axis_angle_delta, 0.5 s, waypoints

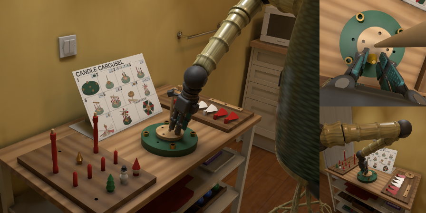R 568 -314 96, 24 -10 -96, -25 -97 4, 30. Base. Camera 143 893 752, 36 -84 -41, -91 -41 6

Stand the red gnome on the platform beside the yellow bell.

position: 0.0 4.3 4.6; rotation: 0.02 -0.02 -1.00 13.8
base: 0.0 0.0 0.0
